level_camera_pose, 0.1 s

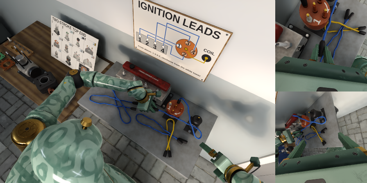R 294 738 130, -16 77 62, 67 55 -51, 110. L 78 855 392, 47 88 -9, -31 7 -95, 17. Base. Camera 948, -1 86 51, 100 1 0
R574685282484577562567555449110 L519714348547588491469507405017 B500500500

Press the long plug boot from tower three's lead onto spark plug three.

L512704352569572495482510402000
